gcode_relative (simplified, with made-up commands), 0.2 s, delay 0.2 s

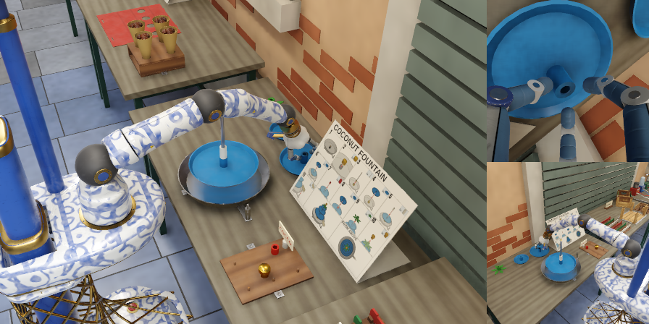R 780 135 796, 44 17 -88, 82 31 47, 40, tips 0 -28 147, 24 14 146, -24 14 147. Base. Camera -18 -1133 2046, 30 69 -66, 91 -41 0

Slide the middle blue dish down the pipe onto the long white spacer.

G91 G1 X0.1 Y-0.1 Z-1.0
